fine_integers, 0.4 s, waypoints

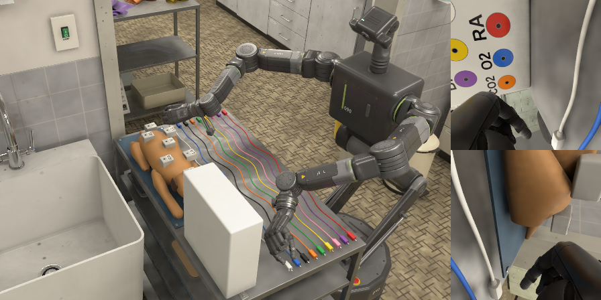R 579 -535 45, -9 -82 -57, 100 -9 -2, 10, tips 15 29 124, 16 64 125, 6 44 74, -10 40 66, -21 39 60. L 663 285 48, 7 83 -56, -100 9 2, 11, tips 15 -29 124, 15 -64 126, 6 -44 75, -10 -40 66, -21 -39 60. Base. Camera 1389 915 1141, -48 -64 -60, -81 58 4
57914,-53500,4485,17210,15906,-9253,998,1488,2894,12427,1550,6409,12519,620,4375,7423,-997,4045,6609,-2150,3932,5988,66286,28460,4765,-15366,17065,8365,1051,1545,-2864,12426,1537,-6450,12552,627,-4380,7471,-972,-4007,6631,-2108,-3867,5996,0,0,0

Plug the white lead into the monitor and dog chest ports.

57929,-53452,3778,17142,15818,-9320,990,1484,2923,12438,1526,6463,12525,627,4372,7312,-999,4048,6619,-2068,3857,5987,66179,28419,4207,-15292,17006,8370,996,1529,-2862,12393,1487,-6485,12578,614,-4337,7473,-989,-3997,6581,-2096,-3868,5934,-27,-24,-5
